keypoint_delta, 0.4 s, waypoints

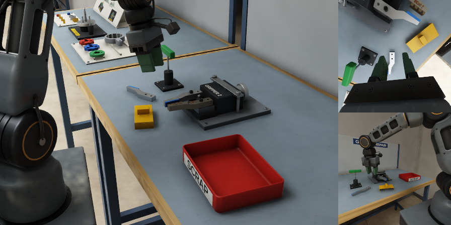R -59 390 1036, 19 98 -9, -45 0 -89, 38. Base. Camera 509, -2 46 89, 100 3 0

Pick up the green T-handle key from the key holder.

R550461586485504493439505535 B500500500
